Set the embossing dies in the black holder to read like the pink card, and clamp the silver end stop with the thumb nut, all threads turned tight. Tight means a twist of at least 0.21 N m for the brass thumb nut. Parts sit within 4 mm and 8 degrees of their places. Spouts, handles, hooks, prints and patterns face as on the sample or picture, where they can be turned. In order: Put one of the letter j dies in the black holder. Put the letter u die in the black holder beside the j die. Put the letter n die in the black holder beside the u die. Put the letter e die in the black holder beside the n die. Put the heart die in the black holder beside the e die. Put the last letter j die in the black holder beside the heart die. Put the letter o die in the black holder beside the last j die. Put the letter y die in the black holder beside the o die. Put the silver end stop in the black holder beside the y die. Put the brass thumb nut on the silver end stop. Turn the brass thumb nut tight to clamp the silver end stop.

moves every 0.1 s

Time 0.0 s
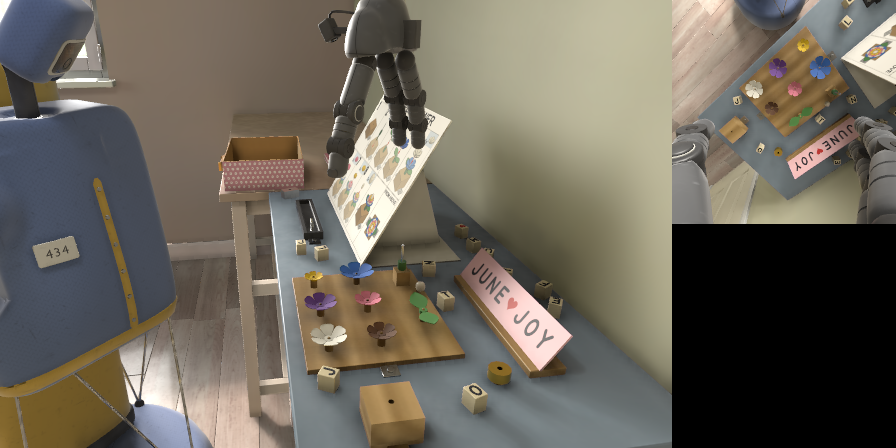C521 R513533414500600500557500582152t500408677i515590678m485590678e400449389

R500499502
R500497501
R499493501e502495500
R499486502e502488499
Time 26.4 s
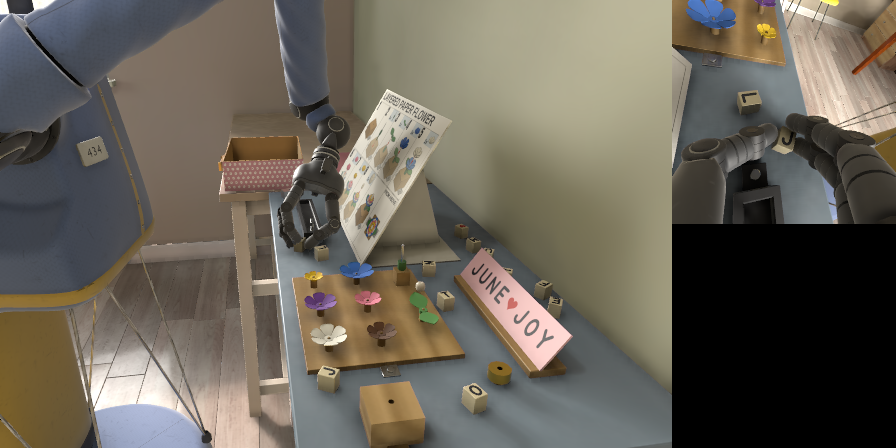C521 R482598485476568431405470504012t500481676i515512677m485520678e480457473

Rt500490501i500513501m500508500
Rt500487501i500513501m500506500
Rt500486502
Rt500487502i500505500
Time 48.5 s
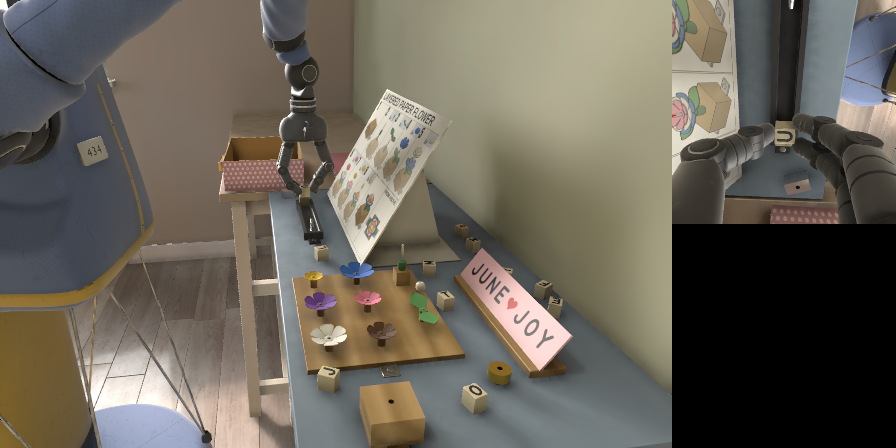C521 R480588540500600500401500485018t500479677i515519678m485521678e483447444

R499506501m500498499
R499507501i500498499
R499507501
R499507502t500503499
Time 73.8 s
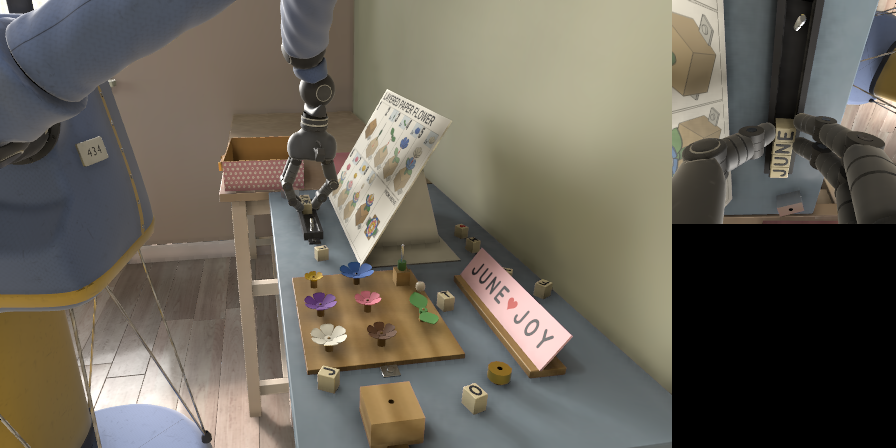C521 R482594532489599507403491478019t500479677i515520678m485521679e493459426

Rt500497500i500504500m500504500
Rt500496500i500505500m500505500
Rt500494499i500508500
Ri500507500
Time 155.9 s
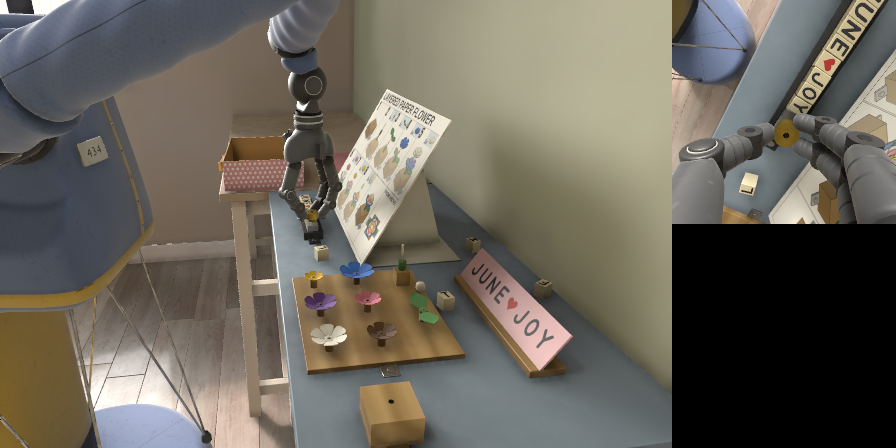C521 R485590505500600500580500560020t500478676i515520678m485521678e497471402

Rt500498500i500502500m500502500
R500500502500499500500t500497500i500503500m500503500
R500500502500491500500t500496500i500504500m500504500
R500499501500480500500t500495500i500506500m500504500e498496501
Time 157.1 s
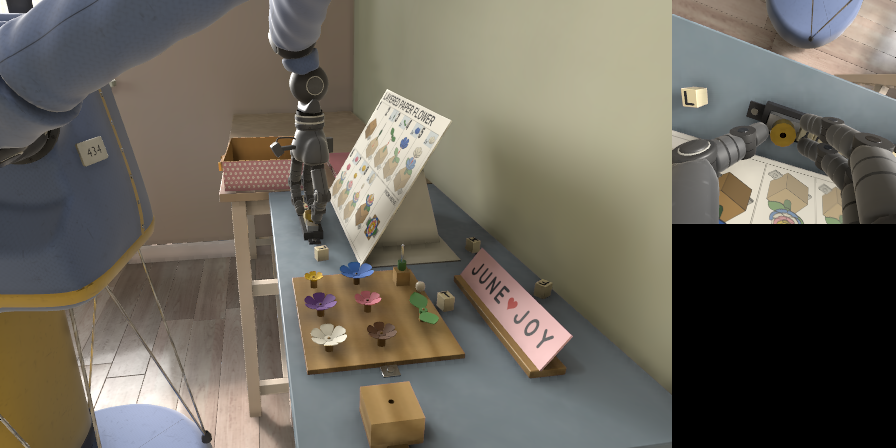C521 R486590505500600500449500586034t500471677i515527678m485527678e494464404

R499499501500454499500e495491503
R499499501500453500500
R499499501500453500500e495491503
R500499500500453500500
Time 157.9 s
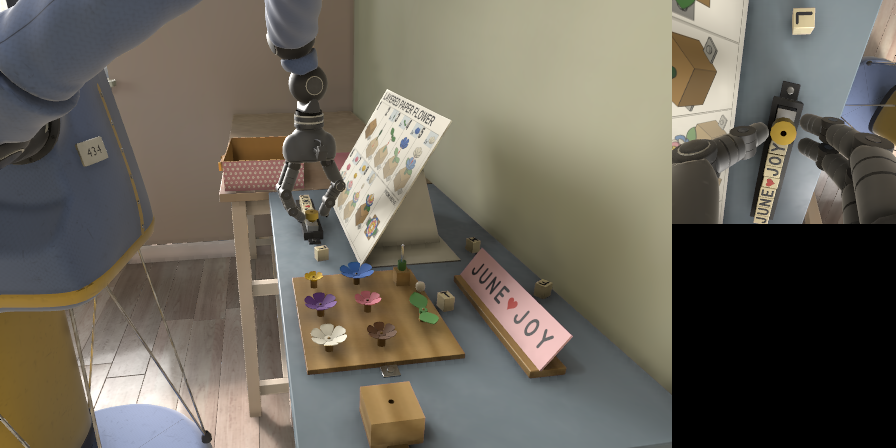C521 R486590505500600500408500460034t500471677i515527678m485528678e489455407

R499499500500453500500
R499498501500454500500
R499499501500454500500e494491504
R499500501500453500500
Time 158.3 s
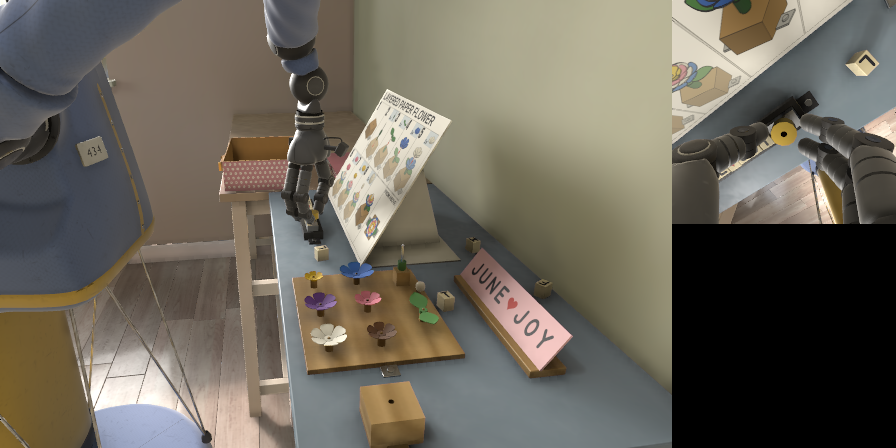C521 R486590505500600500458500409034t500471677i515527678m485528678e487451409

R499499501500453499500
R499499501500454499500e494491504
R499499501500454500500
R499498501500453500500e494491504
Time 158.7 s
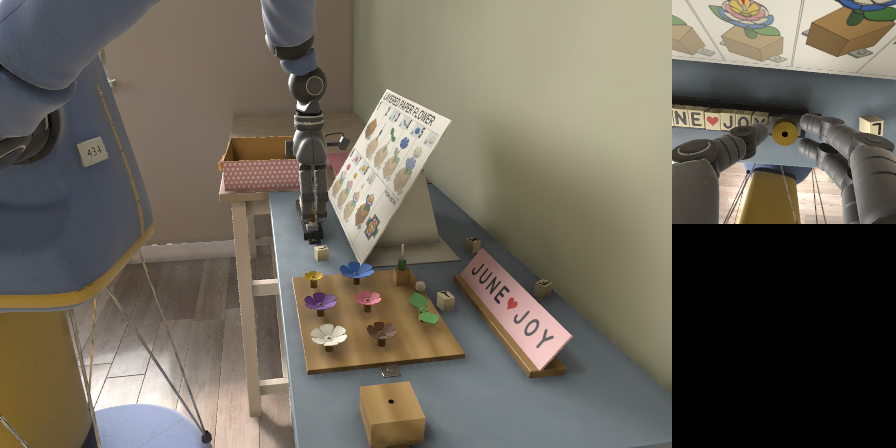C521 R486590505500600500528500404034t500471677i515527678m485528678e484446411

R499499501500453500500
R499499500500453500500e494491505
R499499501500453500500
R499499501500454500500e493491505
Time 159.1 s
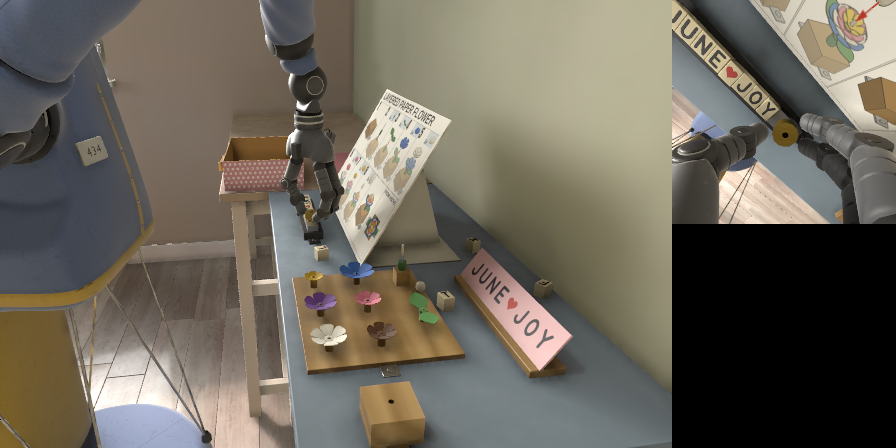C521 R486590505500600500580500440034t500471677i515527678m485528678e481441414

R499499501500454500500
R499498501500454500500
R499499500500460500500e494493505
R499500501500469500500
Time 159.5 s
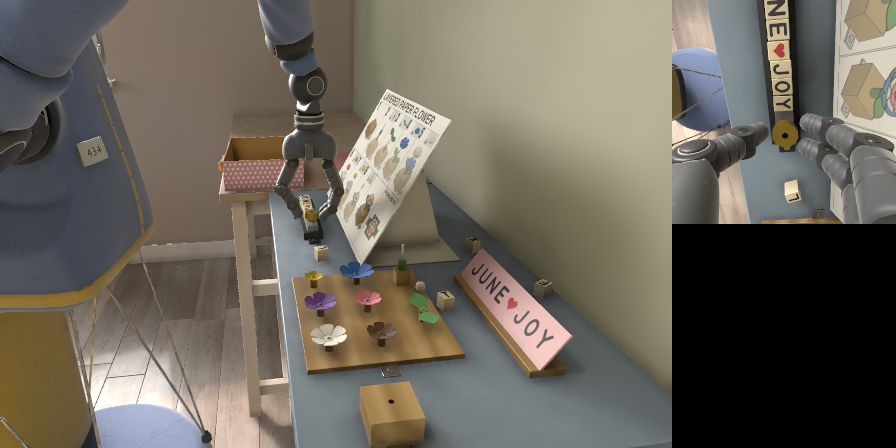C521 R486590505500600500600500509034t500471677i515527678m485528678e477437417

R499499501500482500500
R500499501500494500500
hold
R499499501
Rt500502500i500498500m500498500
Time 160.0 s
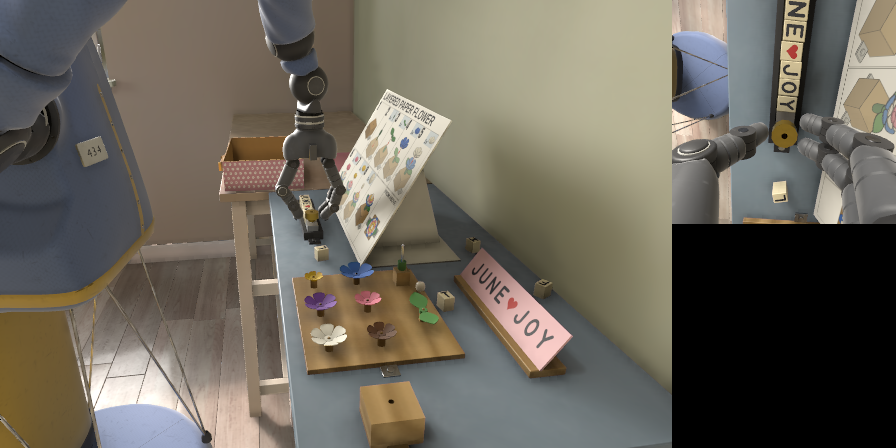C521 R486590505500600500598500519034t500471677i515527678m485528678e476436417

R499498501t500505500i500495500m500496500
hold
R500498501t500505500i500495500m500496500
Rt500505500i500495500m500496500
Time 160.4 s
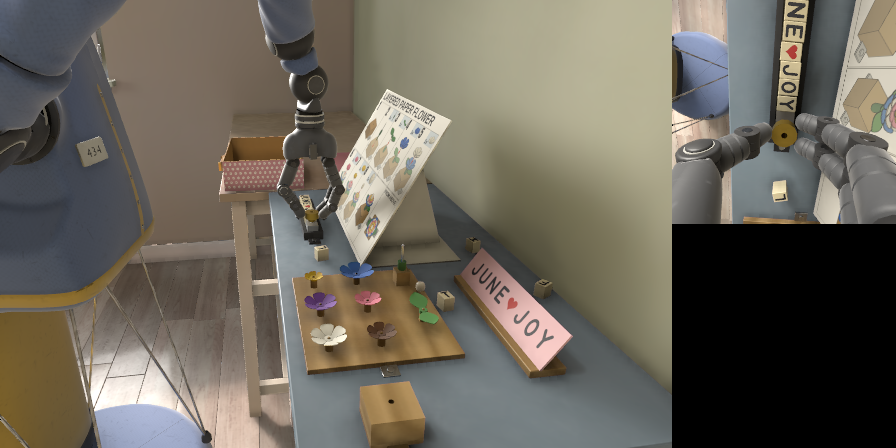C521 R486589505500600500598500519025t500475677i515522678m485523678e476436417

Rt500500499i500495500m500496500
Rt500500499i500495500m500496500
Ri500495500m500496500
Ri500499500m500496500
Rt500502500i500499500m500500499
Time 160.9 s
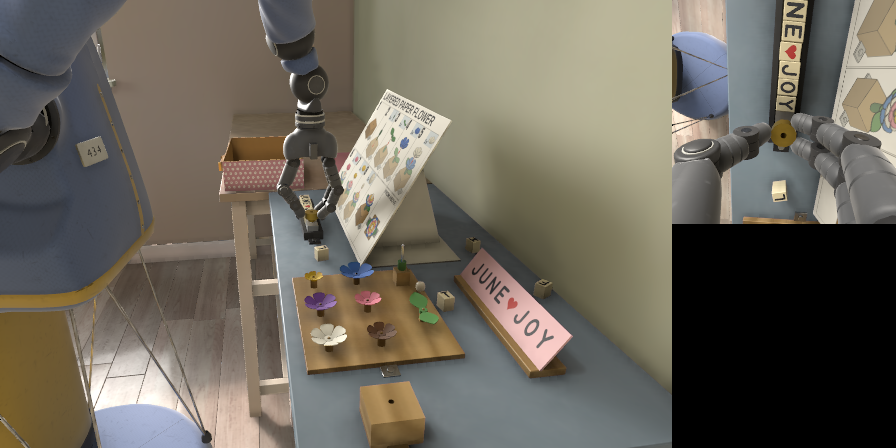C521 R486589505500600500598500519022t500474677i515518678m485519678e476436417

Rt500505499i500497499m500498499
R498499500500509500500t500507498i500495498m500497499
R499499500500521500500m500496499
R499499501500533500500t500507498i500494498m500494499e506507496
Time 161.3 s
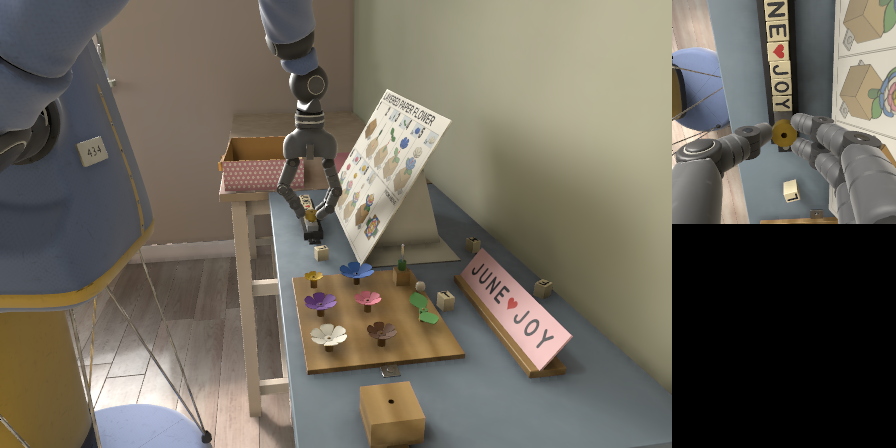C521 R486589505500600500600500504020t500476676i515517678m485520678e477438416

R499499501500542500500i500493498m500494498
R499499501500546500500t500507498
R499499500500546500500m500494498e508511494
R498499501499546500500
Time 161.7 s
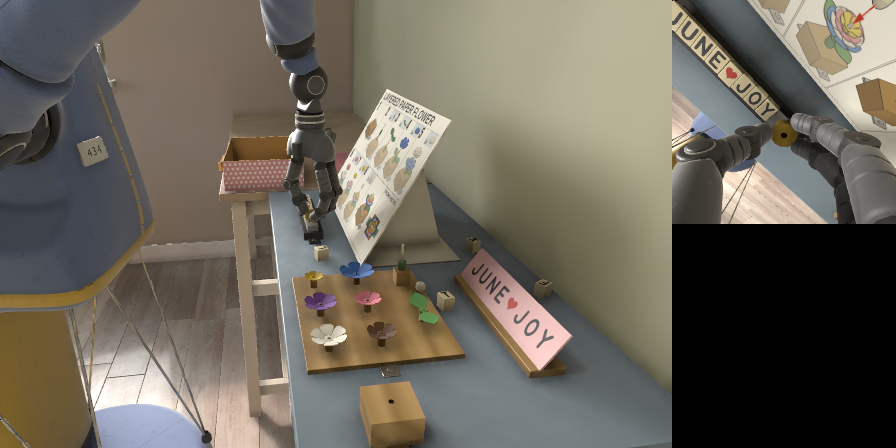C521 R486589505500600500574500433019t500476677i515517678m485519678e480441413

R498499501499547500500
R498499501500547500500e508512492
R498499501500547500500
R498499501500547500500e508511494
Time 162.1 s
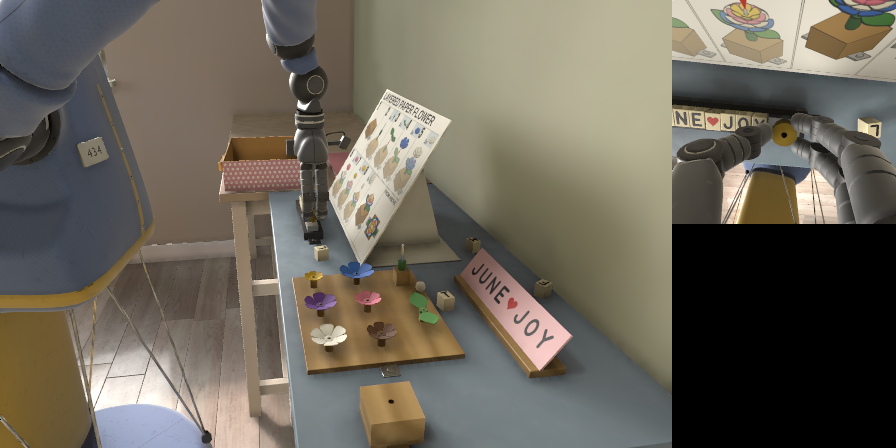C521 R486589505500600500520500402019t500476677i515517678m485519678e484446411

R498499501500547500500
R498499501500546500500e507510494
R498499501500546500500
R498499502500547500500
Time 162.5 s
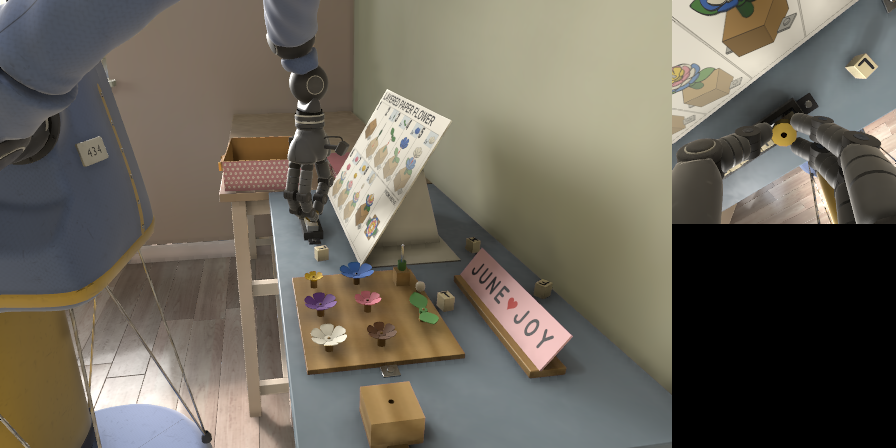C521 R486589505500600500443500418019t500476677i515517678m485519678e486450409

R498499502500547500500e507511495
R498499502500547500500
R498499502500547500500e507512494
R499499502500547500500
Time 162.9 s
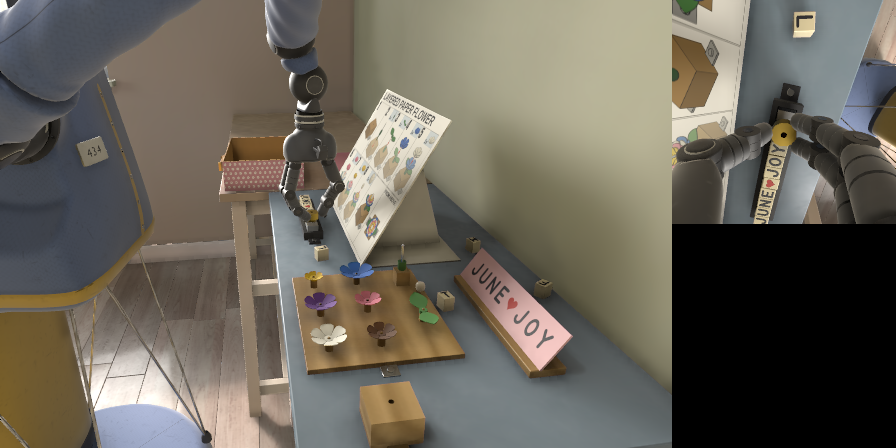C521 R486589504500600500405500468019t500476677i515517678m485519678e489455407

R499499502500547500500e506511495
R499499502500546500500
R499499502500546500500e506511495
R499499502500547500500
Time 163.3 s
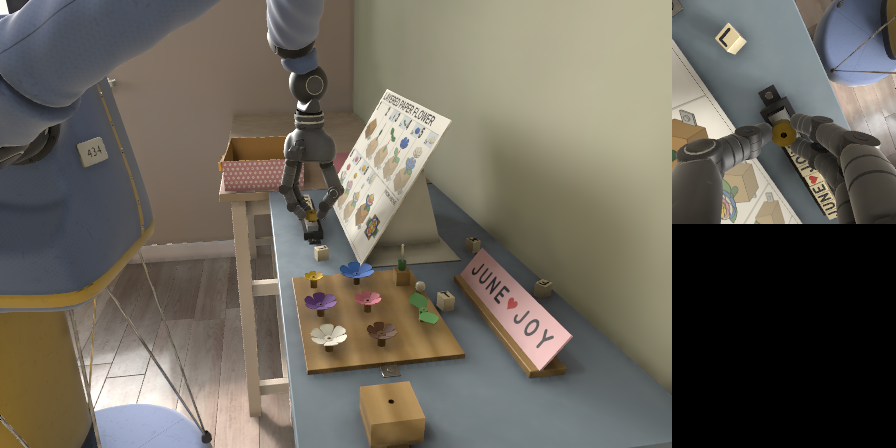C521 R486589504500600500412500547019t500476677i515516678m485519678e492459405

R499498502500547500500e506511495
R500499502500547500500
R500499502500547500500e505510496
R500498502500547500500
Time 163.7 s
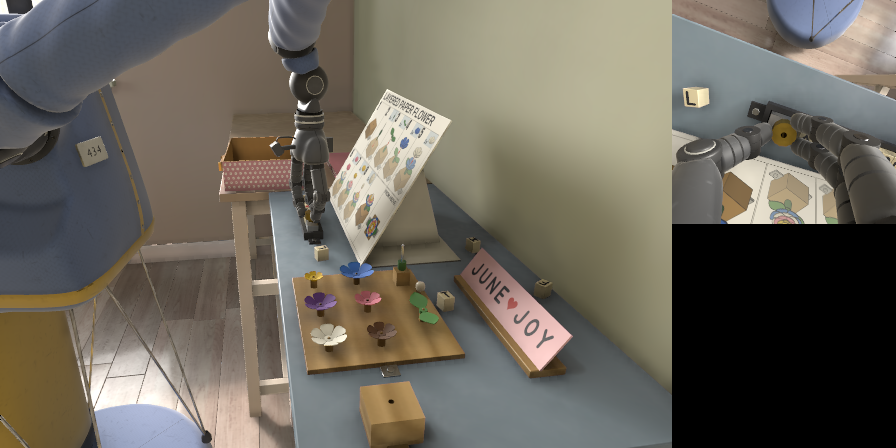C521 R486589505500600500465500594019t500476677i515516678m485519678e494464404

R500499502500547500500e505510496
R500499501500546500500
R500498501500546499500
R500499501500547499500e504509497
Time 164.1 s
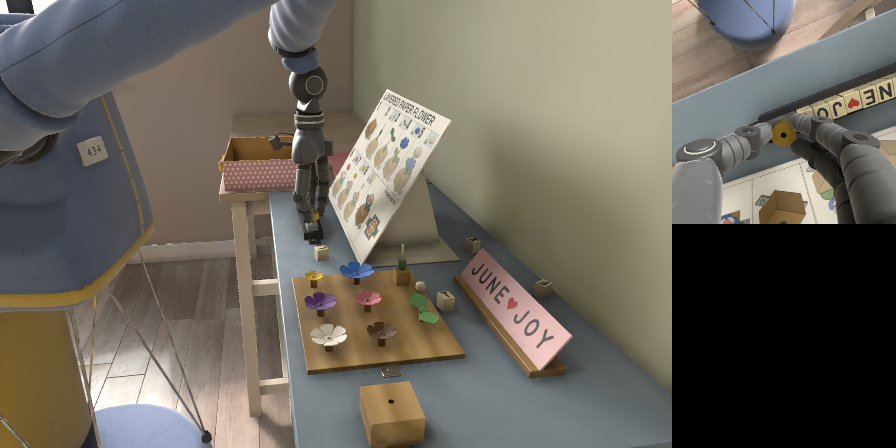C521 R486590505500600500536500593019t500476677i515516678m485518678e496468403

R500499500500546500500
R500498501500539500500
R500499500500530500500e502506498
R499499500500517500500
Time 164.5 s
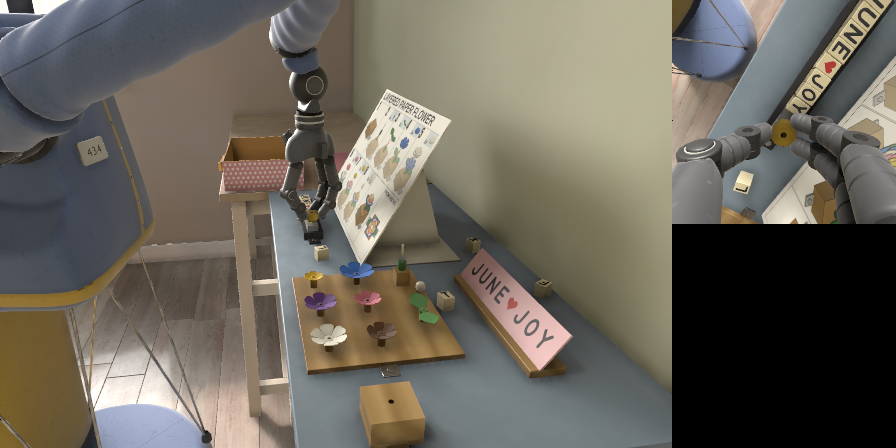C521 R486589505500600500578500562019t500476677i515516678m485519678e497471402

R499498500500506500500
hold
hold
R499499500499500500500t500504498i500497498m500497499
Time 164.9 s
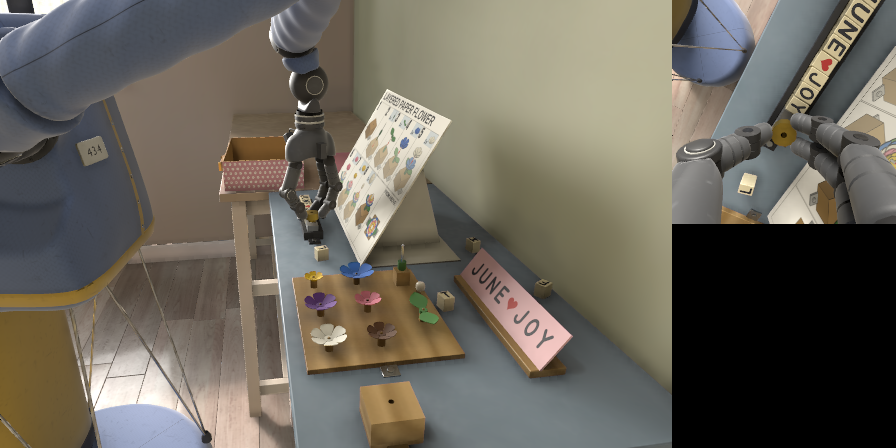C521 R486589505500600500580500560019t500476677i515517678m485519678e497471402

R499499500499501500500t500501500i500499500m500499500
R500499500500500500500t500498500i500501500m500501500
R499499500500497500500t500497500i500502500m500503500
R499499500500487499500t500496500i500504500m500504500
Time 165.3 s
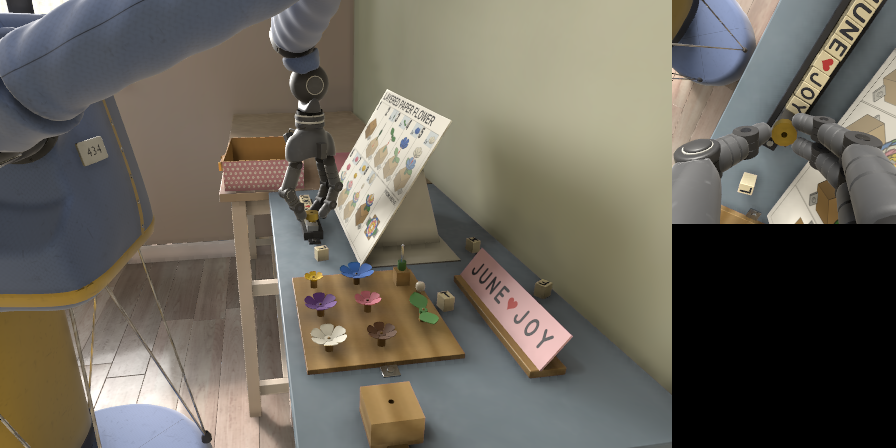C521 R486589505500600500578500563024t500473677i515519679m485521678e497471402

R499499500500476499500t500495500i500509500m500507500
R499499501500465500500t500498500i500511500e497494501
R499499501500457500500i500507500
R499499501500454500500t500501500i500502500
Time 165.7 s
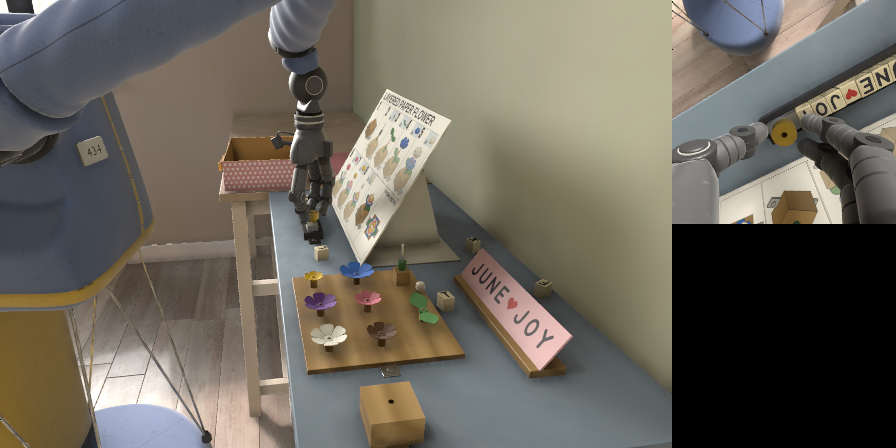C521 R486589505500600500540500592035t500470677i515528679m485527678e496469402

R500499501499454500500e496491502
R500499501500453500500
R498498502500453500500e496491501
R499499501500454499500
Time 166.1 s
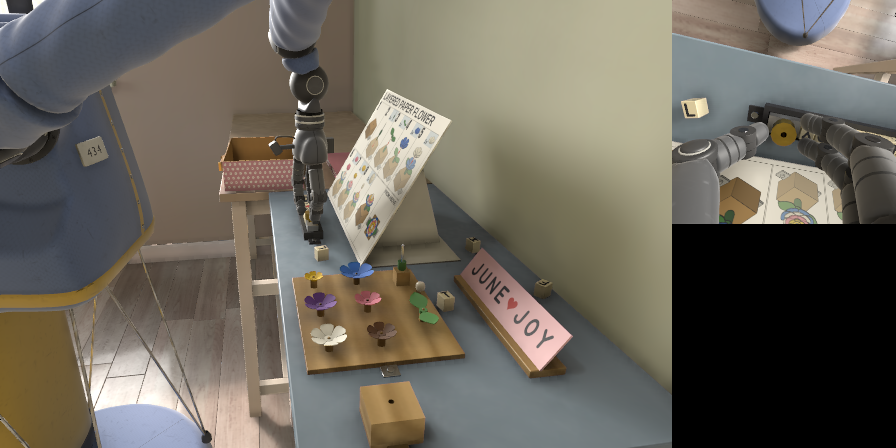C521 R486589505500600500469500595034t500471677i515528679m485527678e494465403

R499499501500454499500e496491502
R499499501500453500500
R499499501500453500500e495492502
R499499501500453500500
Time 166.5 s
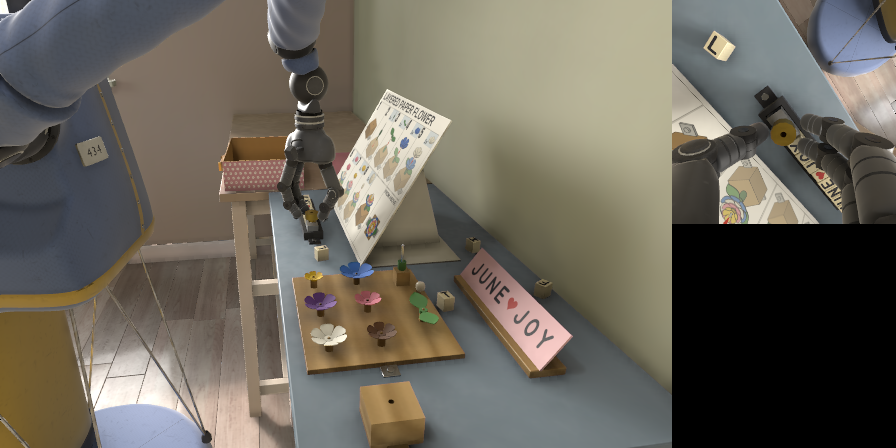C521 R486590505500600500414500551034t500471677i515528679m485527678e492460405

R499498501500454500500
R499499501500454500500e495491503
R499499501500453499500
R499498501500453499500
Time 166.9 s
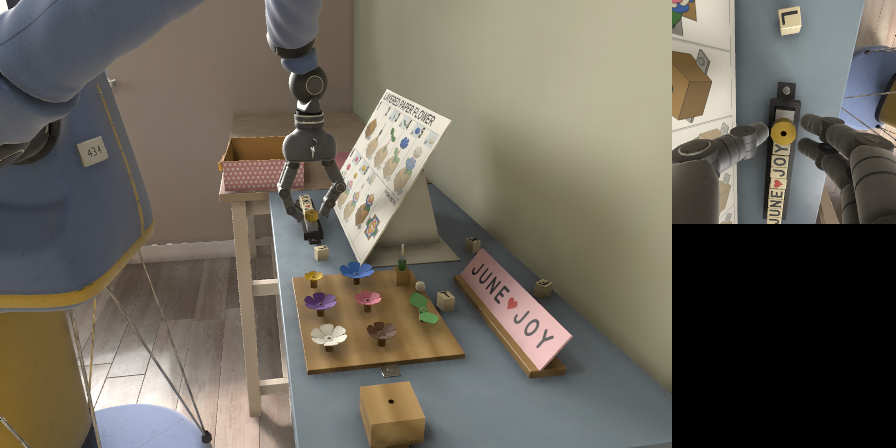C521 R486589505500600500404500472034t500471677i515528679m485527678e490456406

R499499501500454500500e496492501
R500499500500454500500
R499499501500453500500e494490503
R499499501500453500500
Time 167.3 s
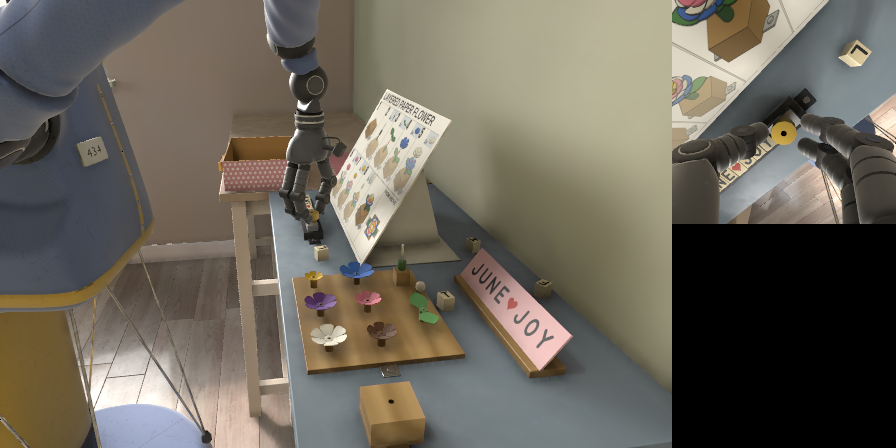C521 R486589505500600500439500421034t500471677i515528679m485527678e487451408

R499499501500453500500
R499499501500454500500e494491504
R499499501500454499500
R499499501500453499500
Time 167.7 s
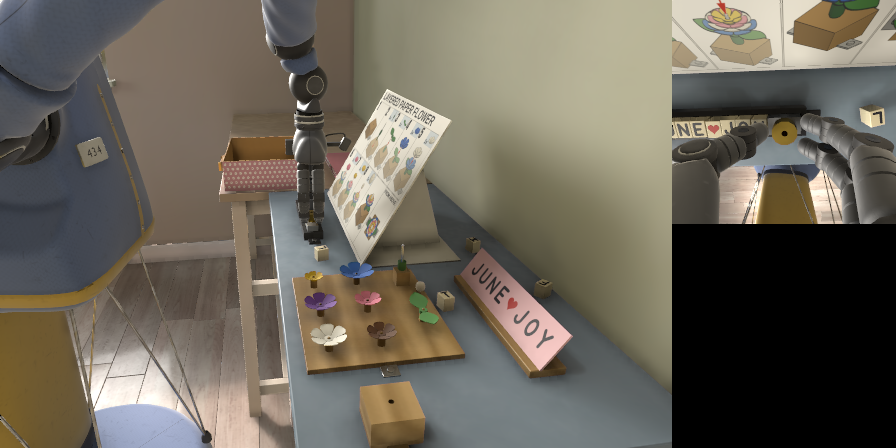C521 R486590505500600500516500401034t500471677i515528679m485527678e484447411

R499499501500453500500e494491504
R499499501500453500500
R499499500500454500500e494491504
R499499501500454500500
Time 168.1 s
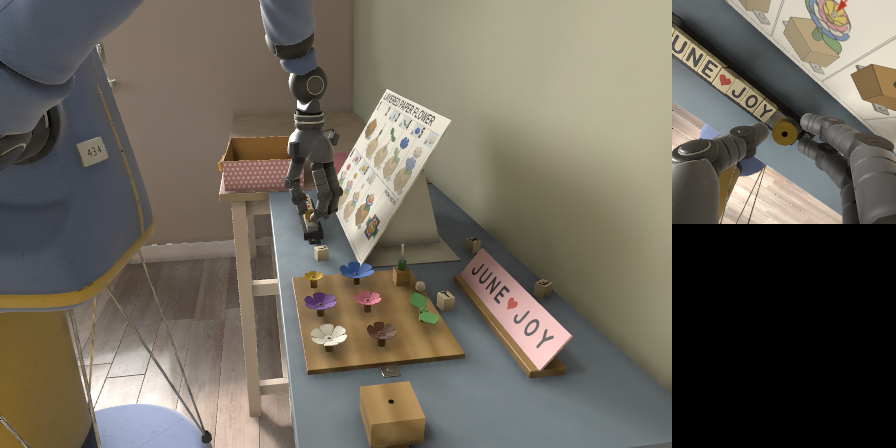C521 R486589505500600500577500436034t500471677i515528679m485527678e481442413

R499499501500453500500
R499499501500453500500e493491505
R499498501500455500500
R499498501500463500500
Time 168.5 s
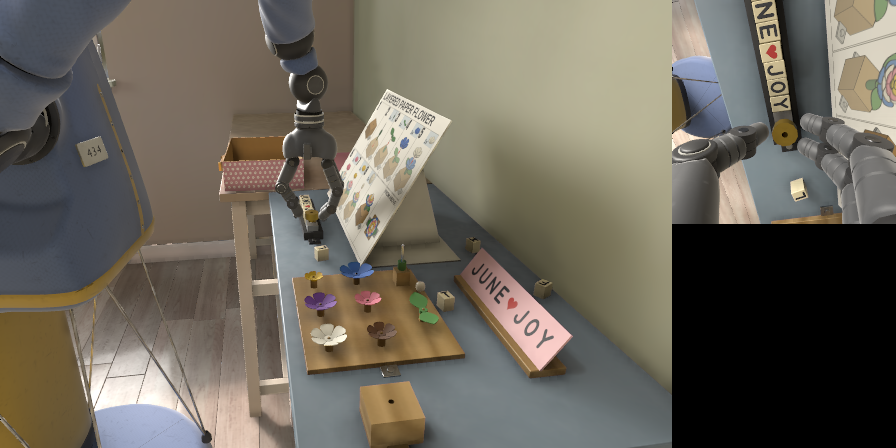C521 R486589505500600500600500501034t500471677i515528679m485527678e478438416

R499499501500473500500e496495503
R500499500500486500500
R499499500500496500500
R499500501
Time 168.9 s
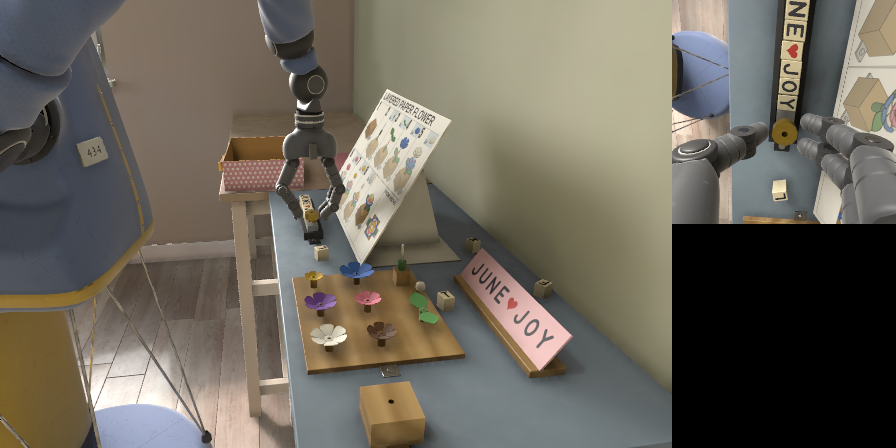C521 R486589505500600500598500520034t500471677i515528679m485527678e476436417

hold
hold
Rt500501500i500498500m500499500
Rt500506500i500494500m500495500
hold
